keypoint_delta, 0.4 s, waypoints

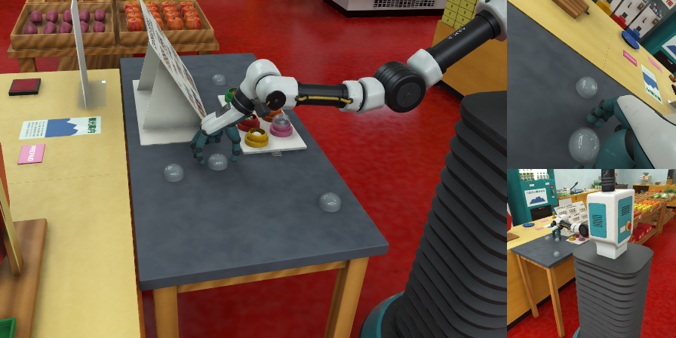R -54 622 999, 0 100 1, -99 0 -15, 62, tips 15 8 124, 23 85 125, 6 85 126, -10 40 66, -21 39 59. Base. Camera 1463, 3 55 84, 100 -5 0

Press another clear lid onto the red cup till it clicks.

R500506501483500494515500500t500508500i500490500m500491500r500500499l499500499 B500500500
